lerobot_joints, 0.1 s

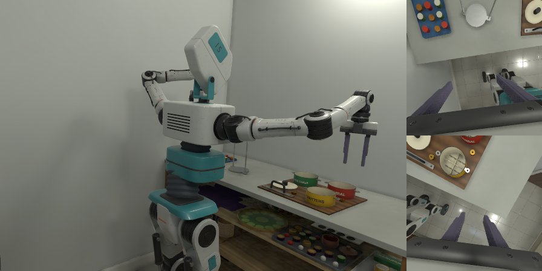R joints 122 76 -102 75 -87 110 -17, 416 -560 278, 0 0 -100, 28 -96 0, 53. L joints -1 126 26 111 133 -96 32, 330 339 363, 0 0 -100, 0 -100 0, 128. Torso joints 401. Base. Camera -821 -1031 527, 65 74 -15, 76 -65 6
{"right_j1.pos": 122.1, "right_j2.pos": 75.6, "right_j3.pos": -102.4, "right_j4.pos": 75.3, "right_j5.pos": -87.1, "right_j6.pos": 109.8, "right_j7.pos": -17.1, "right_grip.pos": 41, "left_j1.pos": -0.9, "left_j2.pos": 126.4, "left_j3.pos": 26.0, "left_j4.pos": 110.9, "left_j5.pos": 132.8, "left_j6.pos": -96.0, "left_j7.pos": 32.2, "left_grip.pos": 100, "t1.pos": 401.2, "forward.pos": 0.0, "left.pos": 0.0, "turn_left.pos": 0.0}

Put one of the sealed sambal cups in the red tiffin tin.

{"right_j1.pos": 122.1, "right_j2.pos": 75.4, "right_j3.pos": -102.4, "right_j4.pos": 75.3, "right_j5.pos": -87.1, "right_j6.pos": 109.9, "right_j7.pos": -17.0, "right_grip.pos": 41, "left_j1.pos": -0.8, "left_j2.pos": 126.3, "left_j3.pos": 25.9, "left_j4.pos": 110.8, "left_j5.pos": 132.7, "left_j6.pos": -96.1, "left_j7.pos": 32.1, "left_grip.pos": 100, "t1.pos": 401.1, "forward.pos": 3.7, "left.pos": 0.0, "turn_left.pos": 2.8}
